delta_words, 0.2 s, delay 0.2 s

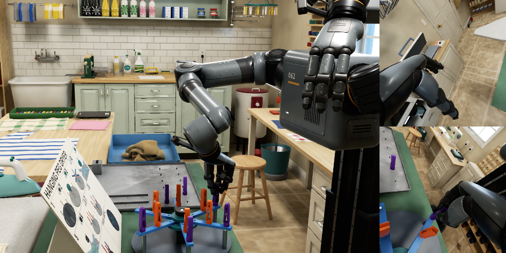R 87 478 1163, 0 100 2, 66 -1 75, 5, tips 17 36 123, 25 58 124, 6 57 124, -13 42 57. L 229 124 719, 0 100 0, 47 0 88, 96, tips 17 13 122, 29 -106 123, 6 -107 125, -18 -107 121. Base. Camera 605, 0 24 97, 100 -2 0

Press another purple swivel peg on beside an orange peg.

R left 1 down 6 tipaway 0 close 5t503526489i499487495m500487493r500499500 L left 2 near 1 tipaway 0 B500500500
